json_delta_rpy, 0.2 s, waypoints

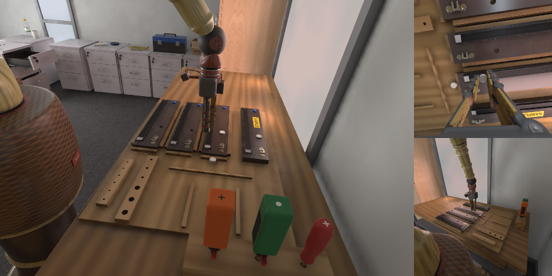R 635 47 90, 1 0 -100, 36 93 0, 20. Base. Camera 494 -615 487, 18 81 -55, 98 -17 6

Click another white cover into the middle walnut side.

{"arm": {"position": {"x": -28.1, "y": 42.7, "z": -3.6}, "rotation": {"roll": 0.4, "pitch": 0.3, "yaw": 0.0}, "grip": 0.08}}
